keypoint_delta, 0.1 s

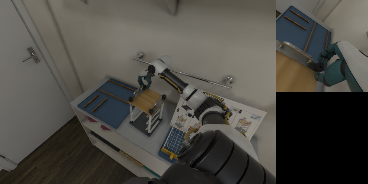R 41 530 625, 1 100 0, -77 1 64, 27, tips 15 25 124, 24 68 125, 6 67 125, -10 41 59, -22 40 54. Base. Head -43 43. Camera 786, 0 68 73, 100 0 0

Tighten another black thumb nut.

R500500500501501519501501483t501505500i500495500m500496501r500499507l501499506 B500500500 E501499
